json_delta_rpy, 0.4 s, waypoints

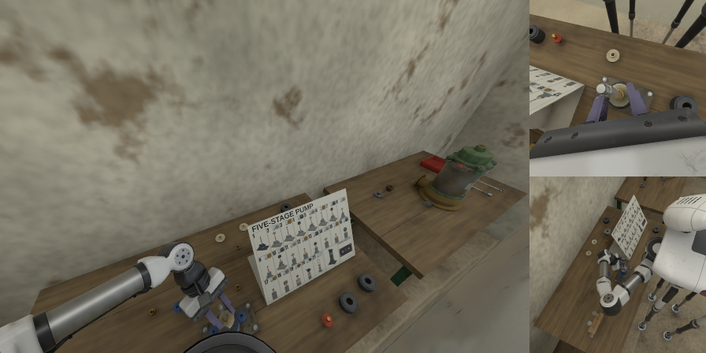R 426 -6 138, -50 -28 -82, -49 87 1, 32. Base. Camera 247 -38 734, 71 -35 -61, -44 -90 0

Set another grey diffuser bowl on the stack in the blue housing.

{"arm": {"position": {"x": 28.1, "y": 38.7, "z": 6.4}}, "base": {"forward": -0.2, "left": 0.0, "turn_left": 0.0}}
